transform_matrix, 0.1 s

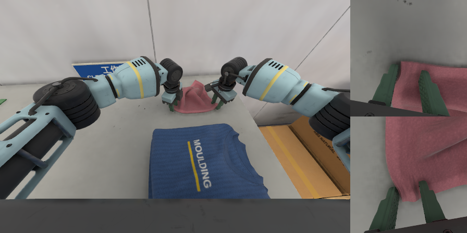R 633 -213 814, 8 3 -100, 88 47 8, 31. L 619 7 815, 8 -5 -100, 89 -44 9, 31. Base. Head 0 52. Camera 202 0 1264, 62 0 -79, 0 -100 0
right matrix: -0.470 0.879 0.076 0.633 0.883 0.469 0.034 -0.213 -0.005 0.083 -0.997 0.814; gripper: 0.031
left matrix: 0.447 0.891 0.077 0.619 0.894 -0.445 -0.050 0.007 -0.010 0.091 -0.996 0.815; gripper: 0.031
base: 0.000 0.000 0.000
head: 0.000 0.908

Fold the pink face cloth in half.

right matrix: -0.470 0.879 0.083 0.634 0.883 0.468 0.040 -0.212 -0.003 0.092 -0.996 0.814; gripper: 0.028
left matrix: 0.448 0.890 0.086 0.621 0.894 -0.445 -0.053 0.006 -0.009 0.101 -0.995 0.814; gripper: 0.029
